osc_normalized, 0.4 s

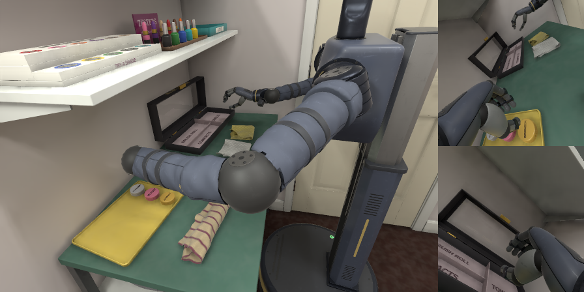R 516 -283 610, 76 0 -65, 65 0 76, 28, tips 15 25 124, 21 68 125, 4 68 125, -12 68 122, -27 71 109. L 534 294 559, 7 -21 -97, -33 92 -23, 21, tips 15 -29 124, 21 -64 125, 4 -65 125, -13 -65 122, -28 -66 110. Base. Camera 141 797 1021, 33 -80 -50, -94 -35 -6

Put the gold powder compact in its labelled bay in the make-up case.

[-0.059, -0.014, -0.069, 0.000, -0.006, 0.012, 0.42, 0.000, 0.000, 0.000, 0.000, 0.000, 0.000, 0.000, 0.000, 0.000, 0.000, 0.000, 0.000, 0.000, 0.000, 0.000, 0.006, 0.008, -0.023, 0.022, 0.002, -0.023, 0.56, 0.000, 0.000, 0.000, 0.000, 0.000, 0.000, 0.000, 0.000, 0.000, 0.000, 0.000, 0.000, 0.000, 0.000, 0.000, 0.000, 0.000, 0.000]
